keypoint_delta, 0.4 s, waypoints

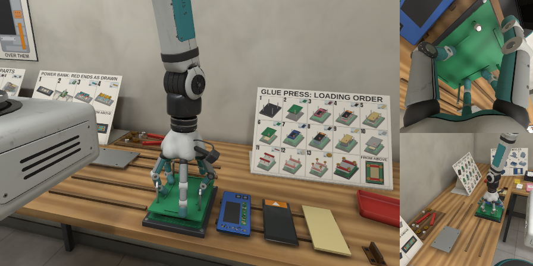R -29 306 489, 0 100 0, -97 0 23, 72, tips 0 -45 146, 92 -30 144, 24 36 146, -23 37 146, -92 -30 144. Base. Camera 361, 1 32 95, 100 -4 0

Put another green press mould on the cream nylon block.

R500500500517501496482501504t500491501i521493485m507506500r493506501l480494485 B500500500
